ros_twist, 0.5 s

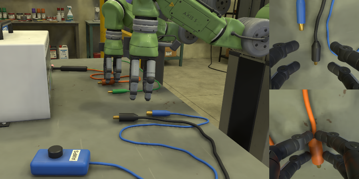R 427 -156 25, 6 0 -100, 4 100 0, 1, tips 18 -8 146, 18 9 147, -18 21 147, -18 -12 147. L 419 175 85, 5 -1 -100, 23 97 0, 45, tips 18 31 146, 18 -30 147, -18 -30 147, -18 30 147. Base. Camera 607 765 293, -27 -91 -31, -96 28 3

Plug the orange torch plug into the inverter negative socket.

right_twist: {linear: {x: 0.000, y: 0.000, z: 0.000}, angular: {x: 0.00, y: 0.00, z: 0.00}}
right_gripper: {position: 0.000}
right_thumb: {thumb_x: 0.000, thumb_y: 0.013, thumb_z: 0.000}
right_index: {index_x: 0.000, index_y: 0.004, index_z: 0.002}
right_middle: {middle_x: 0.000, middle_y: 0.000, middle_z: 0.000}
right_ring: {ring_x: 0.000, ring_y: 0.000, ring_z: 0.000}
left_twist: {linear: {x: 0.000, y: 0.000, z: 0.000}, angular: {x: 0.00, y: 0.00, z: 0.00}}
left_gripper: {position: 0.045}
left_thumb: {thumb_x: 0.000, thumb_y: 0.000, thumb_z: 0.000}
left_index: {index_x: 0.000, index_y: 0.000, index_z: 0.000}
left_middle: {middle_x: 0.000, middle_y: 0.000, middle_z: 0.000}
left_ring: {ring_x: 0.000, ring_y: 0.000, ring_z: 0.000}
cmd_vel: {linear: {x: 0.000, y: 0.000}, angular: {z: 0.000}}
